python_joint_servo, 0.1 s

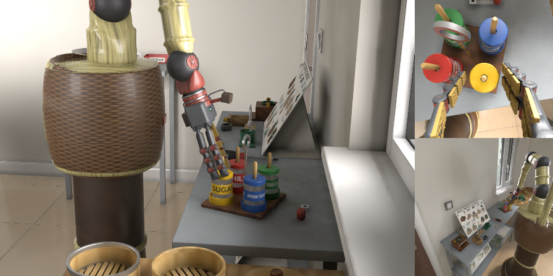R joints 56 26 40 95 79 16 58, 412 -433 109, 37 -7 -93, -18 -98 0, 68. Torso joints 419. Camera 472 -1832 603, -7 96 -29, 100 7 1
arm.servo_j([0.979, 0.455, 0.695, 1.656, 1.373, 0.276, 1.011])
arm.gripper.move(0.068)
torso.move(0.419)

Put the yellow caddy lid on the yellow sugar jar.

arm.servo_j([0.981, 0.420, 0.628, 1.735, 1.314, 0.282, 1.072])
